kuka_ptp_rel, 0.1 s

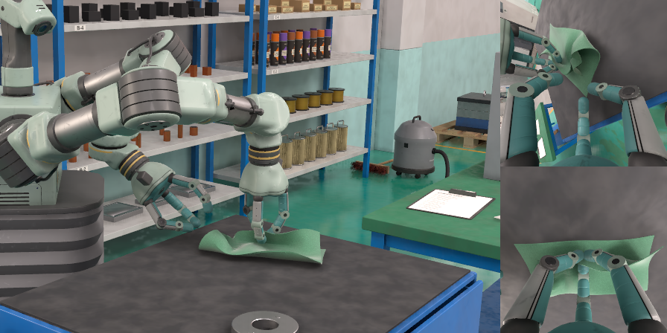R joints -54 135 51 99 -89 83 -105, 507 -278 1133, 4 9 -100, 55 -83 -5, 2, tips 0 -8 147, 7 4 146, -10 5 147. L joints 120 -20 -106 119 -155 91 -28, 376 -228 1145, 69 -39 -61, -71 -55 -45, 36, tips 0 15 142, 38 -22 146, -16 -9 143. Torso joints 457. Camera 210 -1797 1637, 17 96 -23, 99 -17 3

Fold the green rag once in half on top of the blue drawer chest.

R: PTP_REL {A1 0.02, A2 0.01, A3 0.00, A4 0.05, A5 -0.01, A6 0.00, A7 0.05}
R: GRIP(0.0)
L: PTP_REL {A1 0.16, A2 -0.22, A3 0.03, A4 0.08, A5 -0.21, A6 0.58, A7 0.52}
L: GRIP(42.6)
L: SET_thumb({thumb_x 0.0, thumb_y 2.2, thumb_z 0.7})
